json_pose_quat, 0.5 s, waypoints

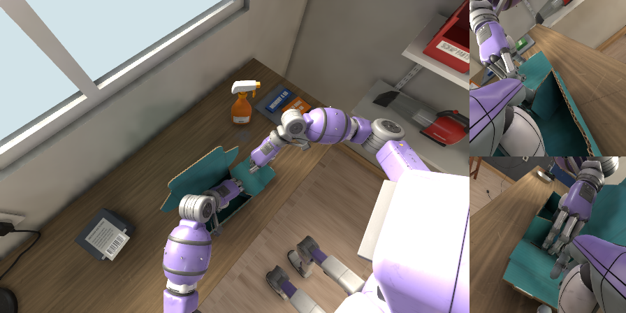R 509 -72 826, 1 9 -100, 6 99 9, 24, tips 16 19 106, 17 73 108, 6 43 75, -10 40 67. L 491 90 815, 1 -3 -100, -8 100 -3, 96, tips 15 10 123, 21 -105 124, 4 -107 126, -13 -108 122. Base. Camera 359 191 1577, 30 -27 -92, -64 -77 1
{"right": {"position": [0.509, -0.072, 0.826], "rotation": [0.002, 0.030, 0.999, 0.045], "gripper": 0.024, "thumb": [0.016, 0.019, 0.106], "index": [0.017, 0.073, 0.108], "middle": [0.006, 0.043, 0.075], "ring": [-0.010, 0.040, 0.067]}, "left": {"position": [0.491, 0.090, 0.815], "rotation": [0.007, -0.038, 0.999, -0.013], "gripper": 0.096, "thumb": [0.015, 0.010, 0.123], "index": [0.021, -0.105, 0.124], "middle": [0.004, -0.107, 0.126], "ring": [-0.013, -0.108, 0.122]}, "base": [0.000, 0.000, 0.000]}

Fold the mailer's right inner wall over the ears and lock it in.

{"right": {"position": [0.510, -0.059, 0.846], "rotation": [0.003, 0.031, 0.999, 0.030], "gripper": 0.022, "thumb": [0.016, 0.017, 0.106], "index": [0.018, 0.063, 0.108], "middle": [0.006, 0.043, 0.074]}, "left": {"position": [0.491, 0.090, 0.805], "rotation": [0.001, -0.038, 0.999, 0.000], "gripper": 0.095, "thumb": [0.014, 0.008, 0.123], "index": [0.021, -0.098, 0.126], "middle": [0.003, -0.106, 0.127], "ring": [-0.013, -0.106, 0.122]}}
